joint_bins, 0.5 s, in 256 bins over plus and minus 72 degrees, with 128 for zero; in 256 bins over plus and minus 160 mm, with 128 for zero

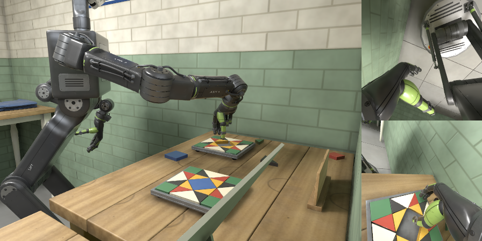R joints 69 30 -70 60 104 -74 -71, 558 -139 873, 0 0 -100, -5 100 0, 57, tips 15 11 125, 24 83 125, 6 83 126, -10 40 66, -22 39 60. L joints -60 3 -2 141 0 -108 26, -62 193 755, -86 -22 -46, -38 -32 87, 96, tips 15 12 123, 21 -106 124, 4 -106 125, -13 -107 122, -28 -104 102. Torso joints 422. Base. Camera 298 -1105 1135, 10 97 -21, 99 -10 0

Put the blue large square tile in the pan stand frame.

116 167 126 187 113 157 181 179 128 128 128 128 128 128 128 128 128 128 128 128 128 128 128 128 128 128 128 128 128 128 255 128 128 128 128 128 128 128 128 128 128 128 128 128 128 128 127 128 128 128
